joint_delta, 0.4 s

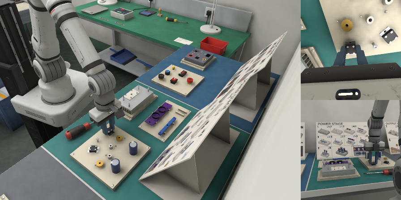R joints 21 14 125 0 41 -2, 438 -143 37, -1 1 -100, -33 -95 0, 24. Torso joints 418. Camera 790 -610 671, -28 71 -65, 92 39 3

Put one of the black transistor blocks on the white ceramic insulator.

R463432478500589533494
